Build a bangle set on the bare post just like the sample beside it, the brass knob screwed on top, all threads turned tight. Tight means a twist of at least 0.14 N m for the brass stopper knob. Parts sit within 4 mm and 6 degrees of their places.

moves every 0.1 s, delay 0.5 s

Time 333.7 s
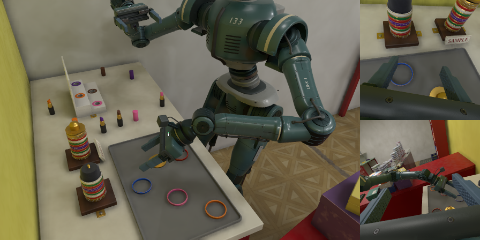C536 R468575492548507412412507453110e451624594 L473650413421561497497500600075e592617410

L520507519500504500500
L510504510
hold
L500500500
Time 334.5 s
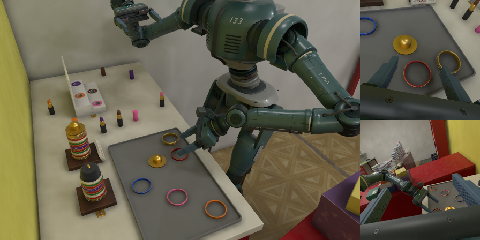C536 R468575492548507412412507453110e451624594 L499658437421561509512500599075e614612414

L495517501
L496516501
L498514500
L499511500
hold
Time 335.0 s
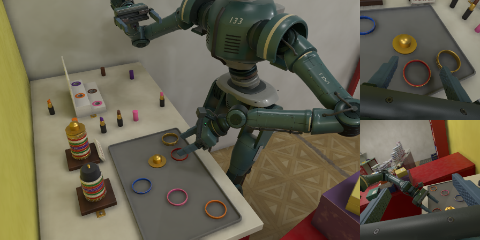C536 R468575492548507412412507453110e451624594 L498660437421561509512500599075e613613414

L500502500
hold
L500500500500500500481
hold
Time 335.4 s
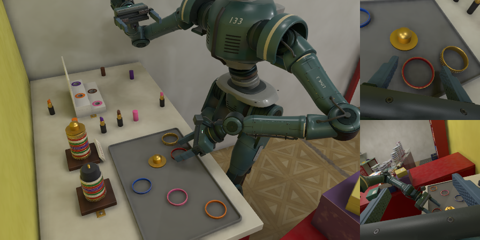C536 R468575492548508412412507453110e451624594 L497666438421561509512500599075e612618415

hold
hold
hold
hold
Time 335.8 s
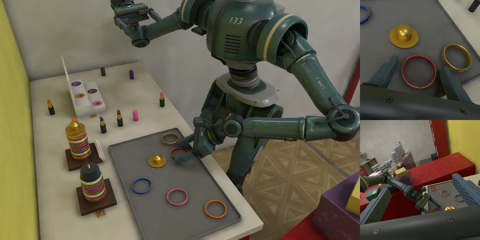C536 R468575492548508412412507453110e451624594 L497668438421561509512500599075e611619415

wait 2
L500488500
L498476498
L488466491500499500500e491487491
L477464483500497500500
L467468476500496500500
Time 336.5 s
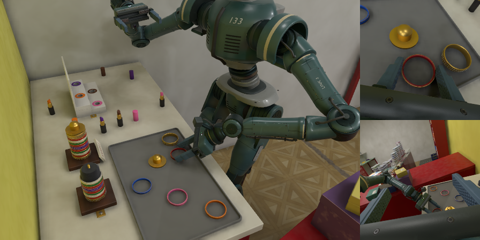C536 R468575492548508412412507453110e451624594 L497668438421561509512500599058e611618415

L461474472500496500500
L459477470500495500500
L458477468500495500500
L458478468500495500500
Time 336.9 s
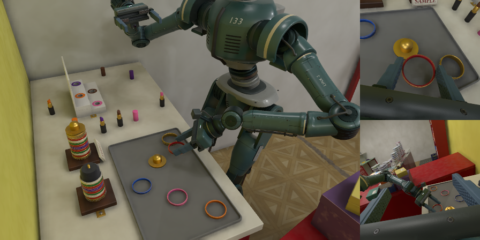C536 R468575492548507412412507453110e451624594 L493657435421561508511500599058e610615413

L458478468500495500500e459497498
L459479469499495500500e458493499
L459479469499495500500
L458483469500495500500
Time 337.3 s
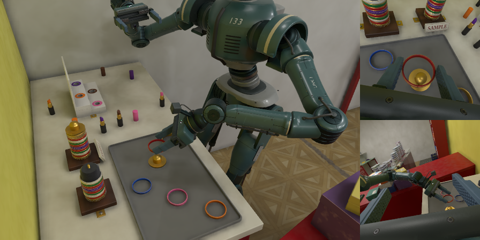C536 R468575492548508412412507453110e451624594 L478646424421561503504500600058e597616410

L459488469500495500500
L461494471499495501500
L464498472499495501500
L471501478499496500500
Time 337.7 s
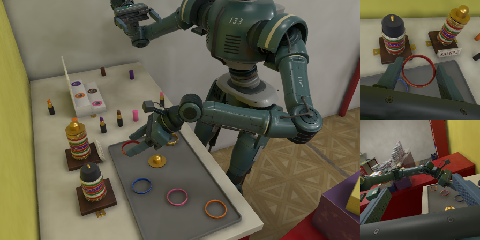C536 R468575492548508412412507453110e451624594 L460637410421561498498500600058e580615409

L479501483500497500500
L489501491
hold
hold
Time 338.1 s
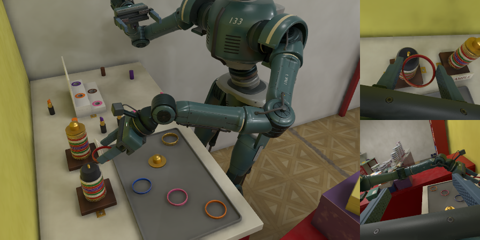C536 R468575492548508412412507453110e451624594 L443633398421561493491500600058e562612412

hold
hold
hold
L500507499
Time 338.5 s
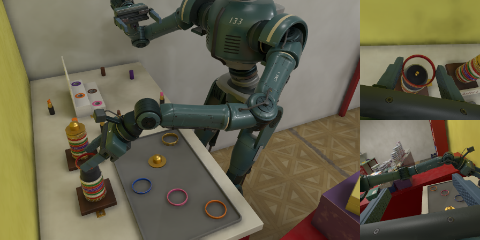C536 R468575492548508412412507453110e451624594 L436633392422561491488499599058e551610416

L501513499
L501515500
L500513500
L500513500
L500514500
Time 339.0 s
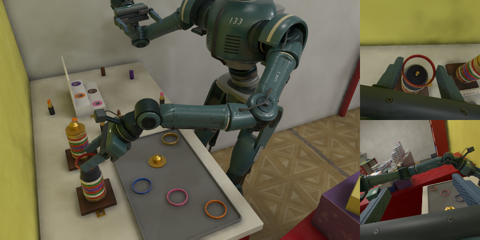C536 R468575492548508412412507453110e451624594 L436633392422561491488500599058e551610416

L500514500
L500513501500500500517
L500508501
hold
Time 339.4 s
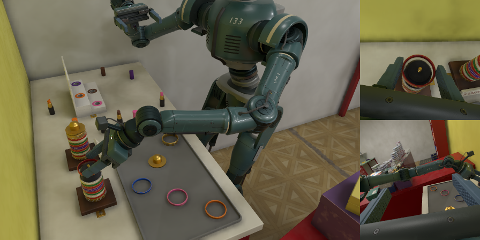C536 R468575492548508412412507453110e451624594 L436639392422561490488500599058e552612416

hold
hold
hold
L511498501
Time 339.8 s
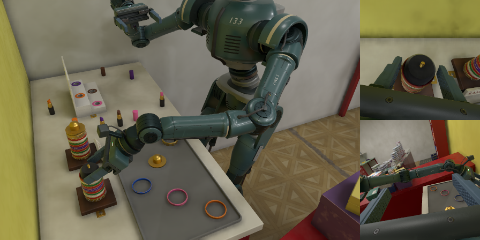C536 R468575492548508412412507453110e451624594 L436645392422561491488500599068e552615417

L524496503
L538495507
L544496513500501500500
L543501525500504500500
L537506536500507500500
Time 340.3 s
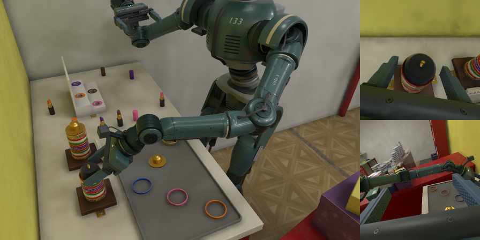C536 R468575492548507412412507453110e451624594 L436645392422561491488500599075e552615417

L531510543500510500500
L529512547500511500500
L528514548501510500500
L527513548501510500500e524501500
